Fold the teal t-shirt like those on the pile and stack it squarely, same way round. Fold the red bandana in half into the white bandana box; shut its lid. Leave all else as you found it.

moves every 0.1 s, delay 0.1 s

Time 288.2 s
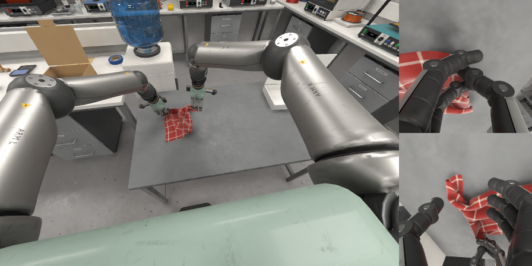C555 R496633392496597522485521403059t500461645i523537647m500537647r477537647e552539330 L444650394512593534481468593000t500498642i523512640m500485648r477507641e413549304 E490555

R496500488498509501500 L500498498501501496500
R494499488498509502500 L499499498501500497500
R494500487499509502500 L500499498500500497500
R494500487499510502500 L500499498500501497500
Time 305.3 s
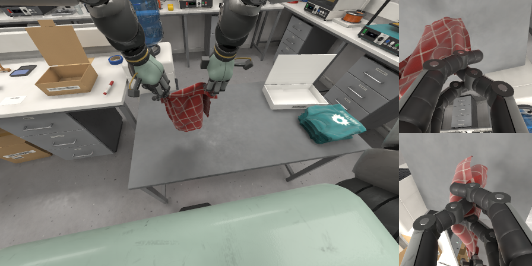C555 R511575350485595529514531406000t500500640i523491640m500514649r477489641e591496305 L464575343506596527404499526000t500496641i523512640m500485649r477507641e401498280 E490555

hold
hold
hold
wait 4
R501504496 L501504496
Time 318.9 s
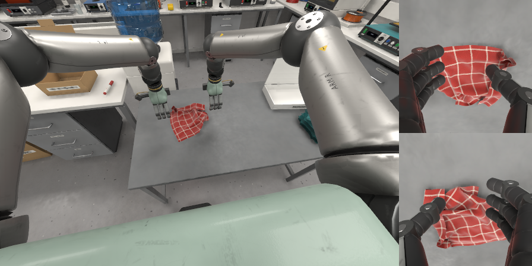C555 R518629388505600504517503402055t500463645i523536647m500536647r477536647e555531329 L455625367499600504473496596056t500537645i523464646m500464646r477464647e421527304 E490555

R499515504499500497500 L519513485498495499500
R499516503500500497500 L518515485498495499500
R499516502500500497500 L516516486499495499500
R497516502500500498500 L515516487499495500500
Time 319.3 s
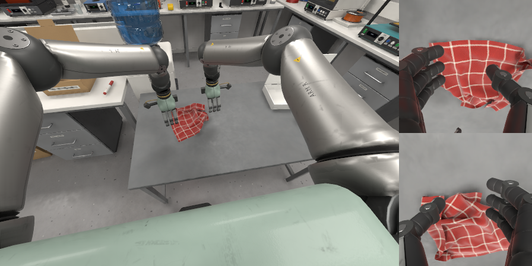C555 R518636390510600502517500402055t500463645i523536647m500536647r477536647e547538329 L463632361500600501466499594056t500537645i523464646m500464646r477464647e423531305 E490555

R496515503 L513517487499496500500
R494514503501500498500 L512518489500497500500
R493513502 L509519491
R493512501 L507519492500498499500
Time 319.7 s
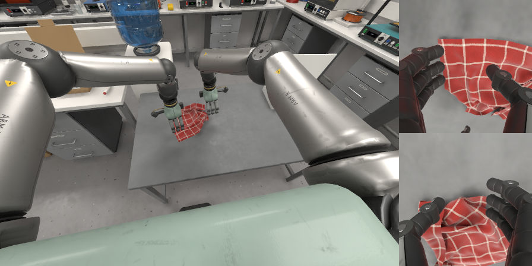C555 R516643392513599502517500401055t500463645i523536647m500536647r477536647e540545328 L469640357499600500460500592056t500537645i523464646m500464646r477464647e424536306 E490555

R494510501501500499500 L505519493
R495509500 L504516495500499500500
R496506499 L503512495
R499502498
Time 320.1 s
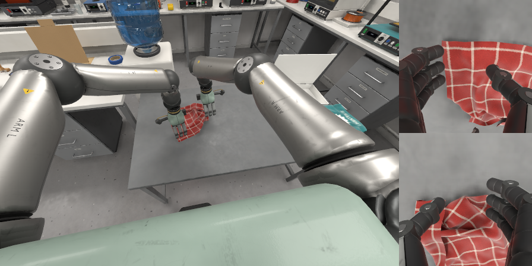C555 R513648393514599502517500401055t500463645i523536647m500536647r477536647e535550327 L471648354500600500458500591056t500537645i523464646m500464646r477464647e425541307 E490555

hold
L500499499
hold
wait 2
R501499496 L501499500
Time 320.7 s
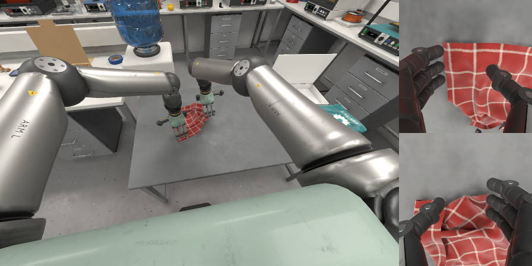C555 R513649394514599502517500401055t500463645i523536647m500536647r477536647e534550327 L471649354500600500458500591056t500537645i523464646m500464646r477464647e425541307 E490555

hold
hold
hold
R502500498 L498502499e503500501
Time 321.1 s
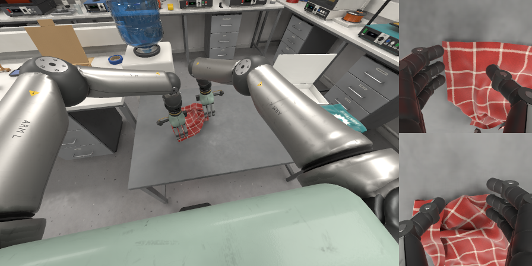C555 R513649393513599502517500401055t500463645i523536647m500536647r477536647e535550327 L471649355500600500459500591056t500537645i523464646m500464646r477464647e426542307 E490555

R502502498e494511499 L498504500
R502504498 L498505500
R503506497 L497507500
R502504498 L496506501
